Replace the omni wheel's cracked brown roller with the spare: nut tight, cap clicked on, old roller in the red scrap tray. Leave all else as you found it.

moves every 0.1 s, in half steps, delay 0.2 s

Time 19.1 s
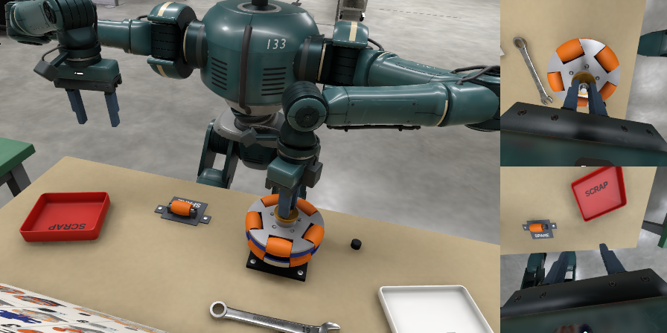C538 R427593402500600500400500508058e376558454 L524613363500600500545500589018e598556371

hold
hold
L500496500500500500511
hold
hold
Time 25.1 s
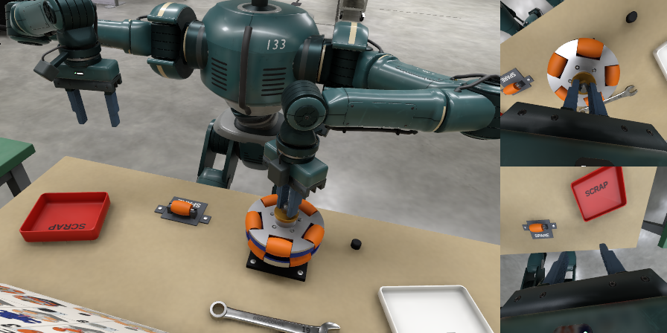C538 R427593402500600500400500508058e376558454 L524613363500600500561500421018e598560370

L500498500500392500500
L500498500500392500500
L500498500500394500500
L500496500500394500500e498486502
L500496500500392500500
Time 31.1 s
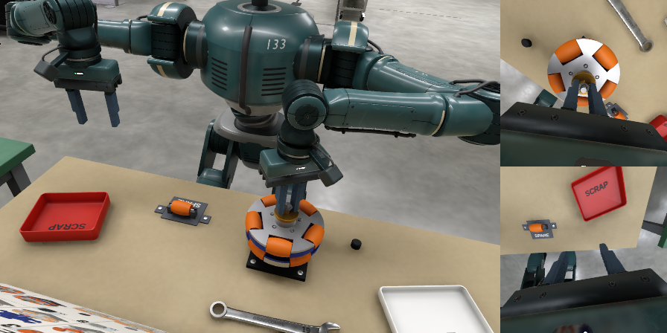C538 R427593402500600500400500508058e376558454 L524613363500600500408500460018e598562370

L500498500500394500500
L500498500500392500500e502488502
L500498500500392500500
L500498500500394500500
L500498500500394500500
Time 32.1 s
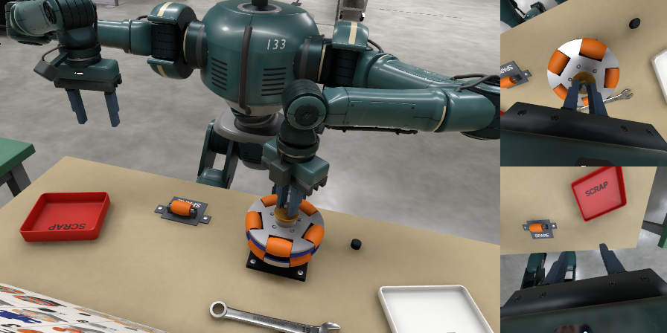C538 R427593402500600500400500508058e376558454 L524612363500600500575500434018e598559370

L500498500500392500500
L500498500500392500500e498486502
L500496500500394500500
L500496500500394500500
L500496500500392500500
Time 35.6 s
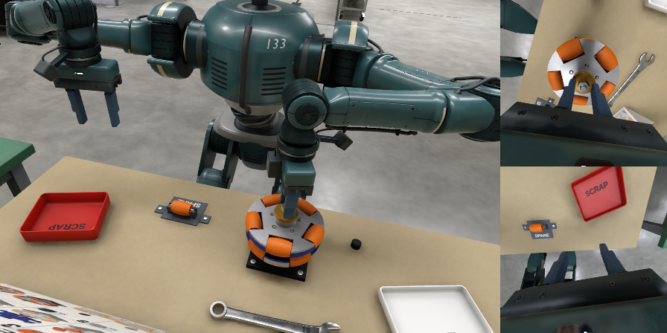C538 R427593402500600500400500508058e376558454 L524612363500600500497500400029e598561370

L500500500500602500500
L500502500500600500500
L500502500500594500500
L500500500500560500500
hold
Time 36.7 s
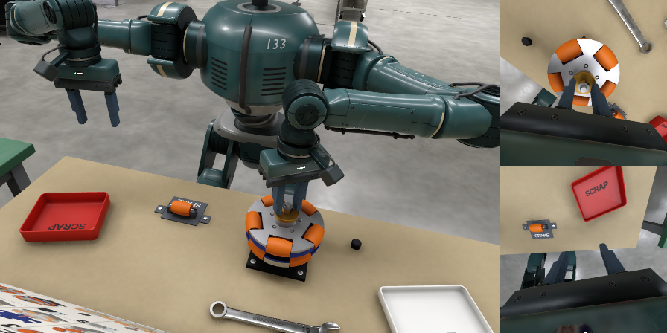C538 R427593402500600500400500508058e376558454 L524612363500600500405500468029e598563370

hold
hold
L500500500500476500500e502490502
L500500500500434500500
L500500500500406500500
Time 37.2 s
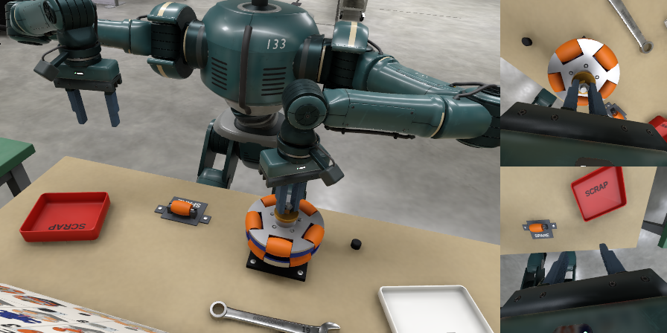C538 R427593402500600500400500508058e376558454 L524612363500600500406500466018e598563370

L500500500500396500500
L500500500500396500500
L500498500500396500500e498492500
L500498500500394500500
L500498500500394500500
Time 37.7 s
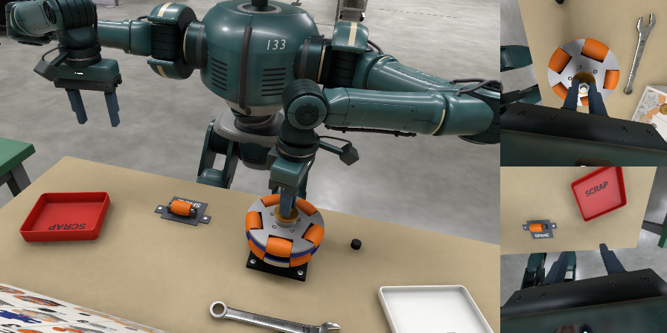C538 R427593402500600500400500508058e376558454 L524612363500600500467500406018e598562370

L500498500500396500500e502490502
L500498500500396500500
L500498500500394500500
L500498500500394500500
L500498500500396500500e500488502
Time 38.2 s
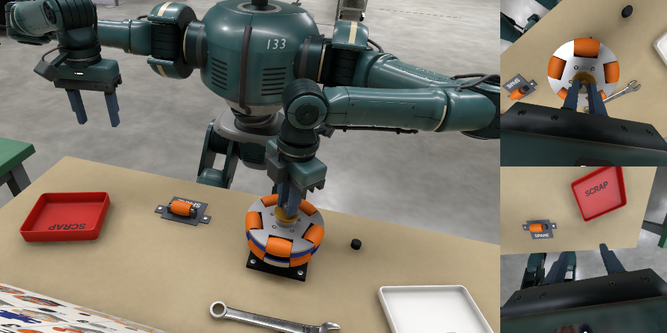C538 R426593402500600500400500508058e376558454 L524612363500600500561500421018e598560370

L500498500500396500500
L500498500500396500500
L500498500500394500500
L500496500500394500500
L500496500500396500500e500486502
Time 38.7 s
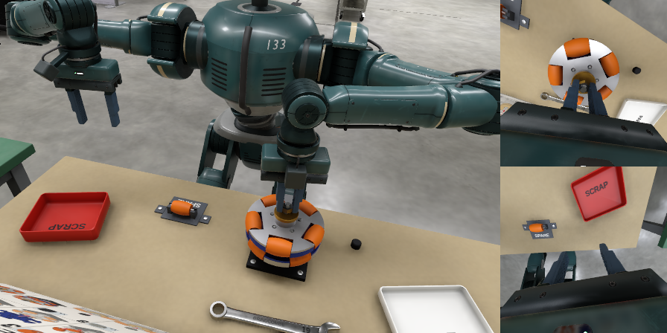C538 R427593402500600500400500508058e376558454 L524612363500600500600500507018e598558371

L500496500500396500500
L500496500500394500500
L500496500500418500500
L500498500500460500500
hold
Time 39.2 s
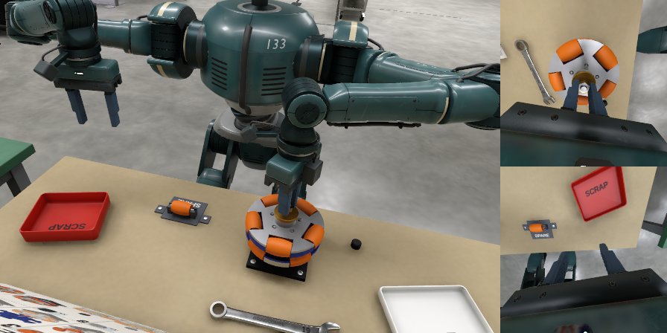C538 R427593402500600500400500508058e376558454 L524612363500600500551500586018e598555371

hold
L500484500
L502468500500502500500
L504460500500508500500
L512464497500514500500
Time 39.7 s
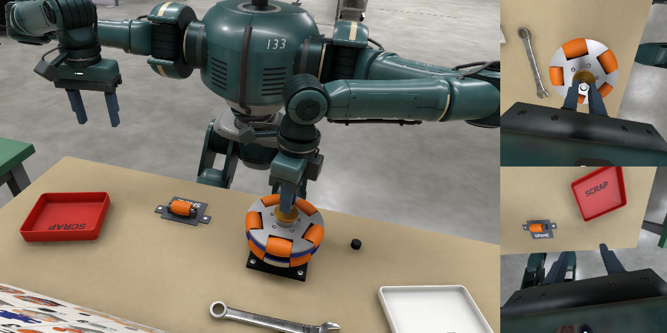C538 R427593402500600500400500508058e376558454 L524609363500600500542500591018e598555371

L537484490500522500500
L564508483500530500500
L584530481500536500500e569524543
L592544478500536498500
L592554478500536498500
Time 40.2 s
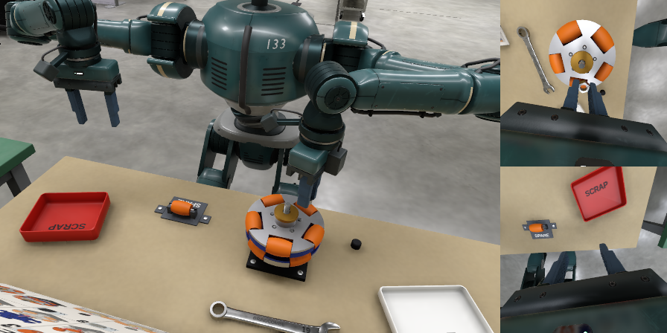C538 R427593402500600500400500508058e376558454 L534605361499600500559501581018e605555375

L588562480500536500500
L580570481500536500500
L570580482500534498500
L555588486500534498500
L539592490498534500500
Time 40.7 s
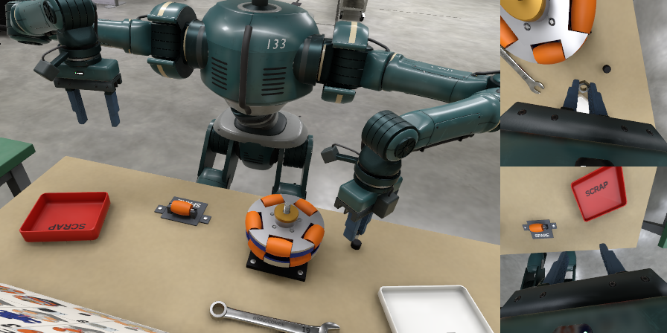C538 R427593402500600500400500508058e376558454 L558622355499600500583500556018e622564390

L522578496498528500500
L508556499500518500500
L500534500500508500500e497502494
L500520500
L500508500
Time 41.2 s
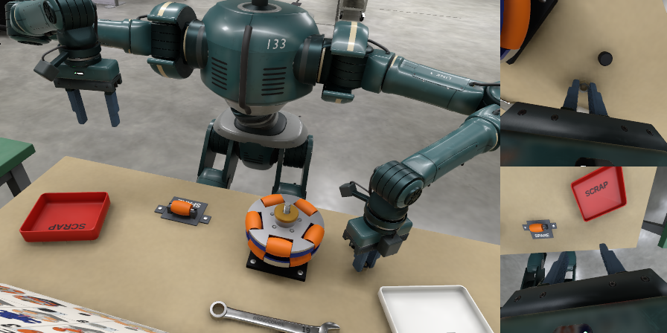C538 R427593402500600500400500508058e376558454 L565642354500600500594500535018e626570394

L500504500
hold
L500504500500500500500
hold
L500502500
L500500500500500500514
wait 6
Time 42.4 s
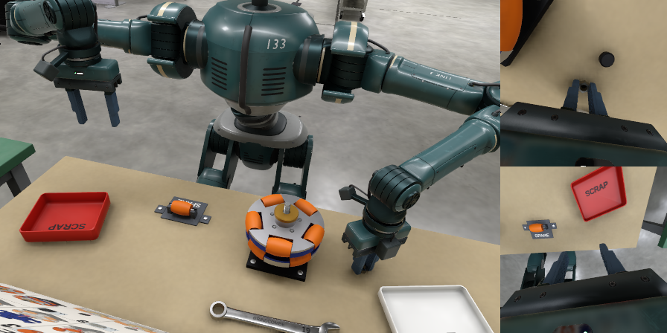C538 R427593402500600500400500508058e376558454 L565644354500600500594500534018e625570393

hold
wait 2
L500486500500502500530
L500468500500506500500
L494440501500516500500
L488418501500526500500
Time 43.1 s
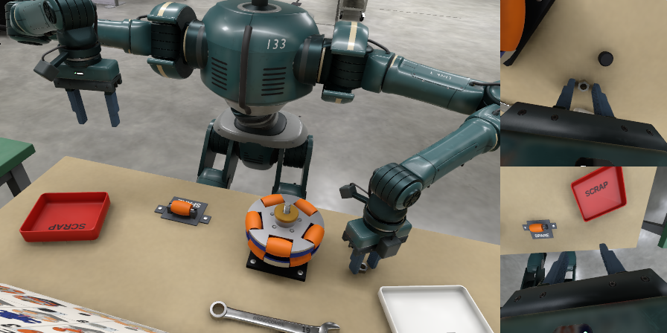C538 R427593402500600500400500508058e376558454 L565643354500600500594500534033e625570394

L478410504500532500500
L467410510502534500500
L453414511502534500500e475466471
L439422515500534500500
L428434518500534500500
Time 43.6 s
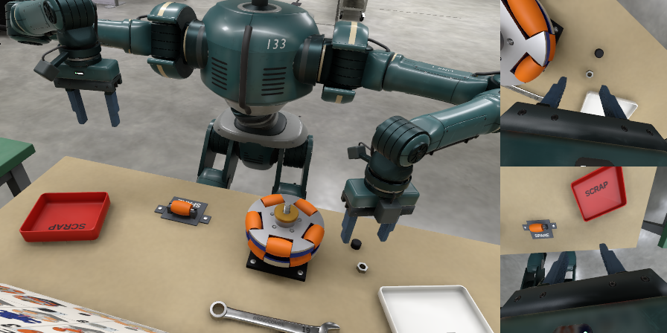C538 R427593402500600500400500508058e376558454 L559619355500600500600500507062e625565393

L420448519500534500500
L412464520500534500500
L408480522500532500500
L416502521502532500500
L430524518502532500500
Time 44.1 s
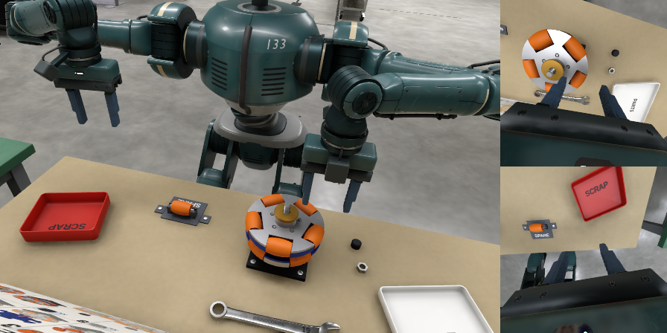C538 R427593402500600500400500508058e376558454 L538605360500600499597500475062e612556380

L453542511500530502500e461508476
L476548505500524502500
L492540503500514502500
L498528500
L500514500
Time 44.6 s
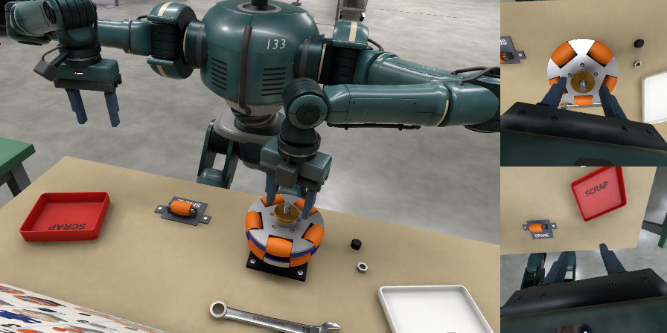C538 R427593402500600500400500508058e376558454 L524613363500600500587500451062e598557371

hold
hold
L500500500500500500472
hold
hold
hold
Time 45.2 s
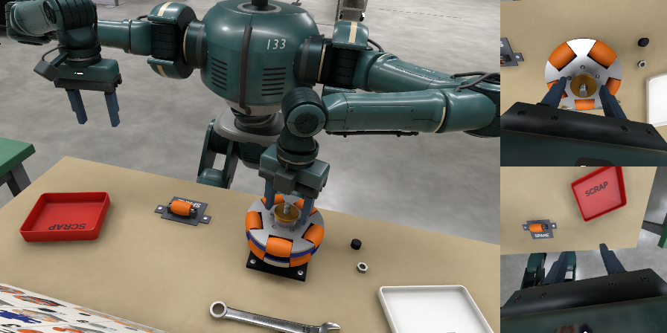C538 R427593402500600500400500508058e376558454 L524616363500600500587500450060e598559371

hold
hold
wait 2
L500486500
L500470500
L500456498
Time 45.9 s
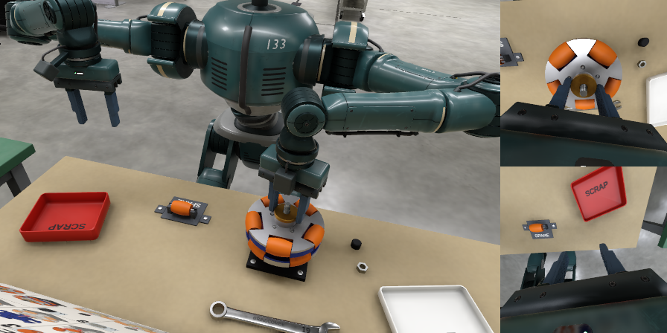C538 R427593402500600500400500508058e376558454 L524616363500600500587500450046e598559371

L496454498500502500500
L483466490500512498500
L464484480500522500500
L442502466500526500500
L425514456500528500500
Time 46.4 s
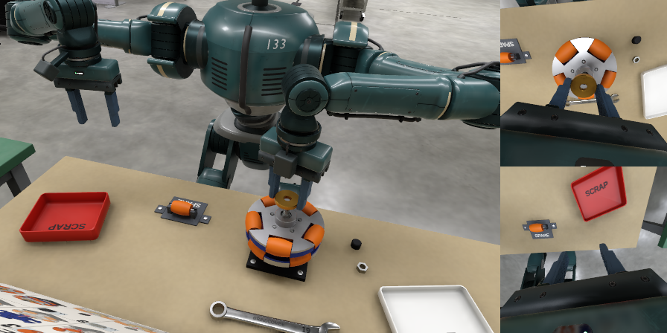C538 R427593402500600500400500508058e376558454 L522606362500600500585500447046e596555370

L416526453500528500500
L418538455498528500500
L425552458498528502500
L431562461500528502500
L442576466500526502500e439532493
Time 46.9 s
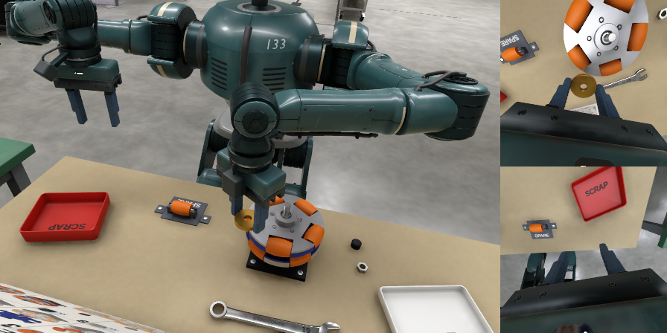C538 R426593402500600500400500508058e376558454 L503611351501600500568500427046e576557363

L453586473498526502500e449540496
L468590481498528500500e462546498
L481588490498528500500
L491570495498524502500
L496548498500518502500
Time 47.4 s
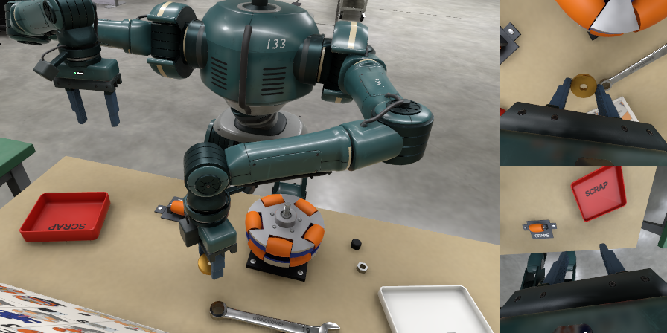C538 R427593402500600500400500508058e376558454 L489631342501600501547500412046e560568361

L500530500500510500500
L500518500
L500508500
hold
hold
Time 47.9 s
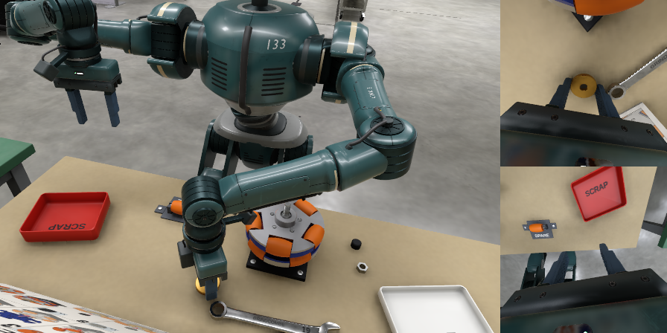C538 R427593402500600500400500508058e376558454 L488644342500600500535500406046e558574362

L500502500
L500500500500500500516
hold
hold
hold
hold
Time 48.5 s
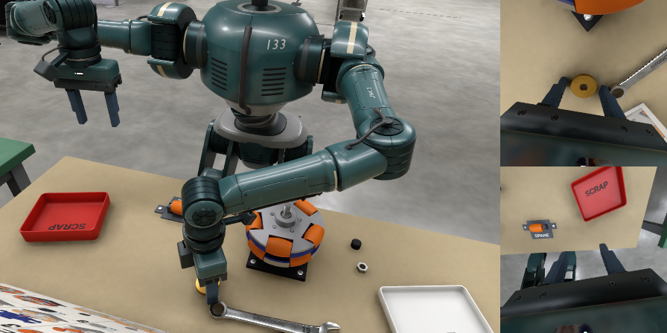C538 R427593402500600500400500508058e376558454 L488644342500600500534500406062e558574362

hold
L500484500
L502464500500502500496
L509436505500506500500
L519416510500508500500
L536408518500510500500
L551414528500510500500
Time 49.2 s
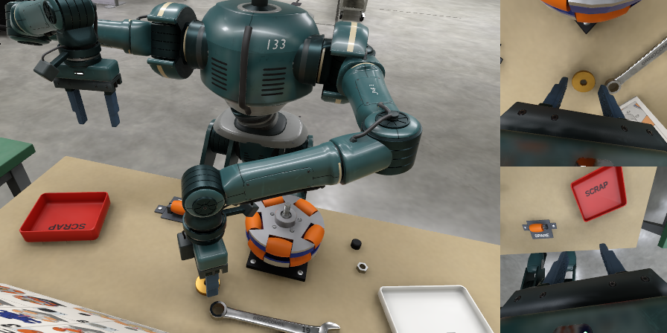C538 R426593402500600500400500508058e376558454 L488636342500600500533500405058e559570361

L565424537500510500500
L575436542502512498500
L582450547502512498500
L586464549502510500500
L584486547502510500500
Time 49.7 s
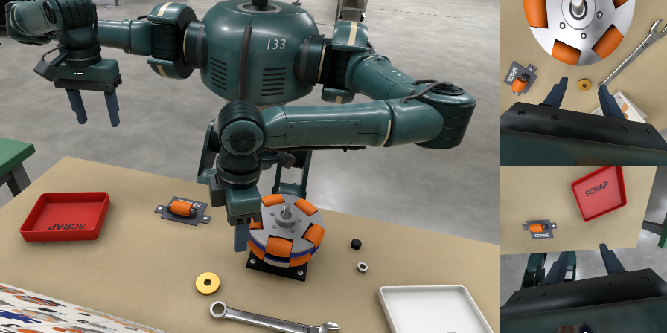C538 R427593402500600500400500508058e376558454 L501616349499600499524499403058e576559363

L575508542502512498500e574500528
L552530530502510498500
L528544517502508500500
L513544507500506500500
L504532502
